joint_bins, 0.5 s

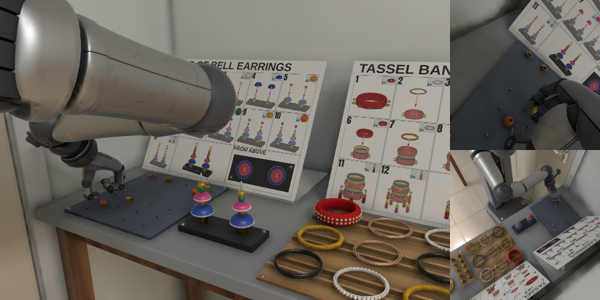R joints 73 16 80 106 33 88 -65, 450 86 827, 4 13 -99, 96 -28 0, 10, tips 14 23 90, 14 56 92, 6 37 62, -8 34 55. Torso joints 768. Base. Camera -114 -461 1143, 86 42 -29, 43 -90 -3

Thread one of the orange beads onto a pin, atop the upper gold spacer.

124 124 122 119 123 121 131 29 128 128 128 128 128 128 128 128 128 128 128 128 128 128 128 128
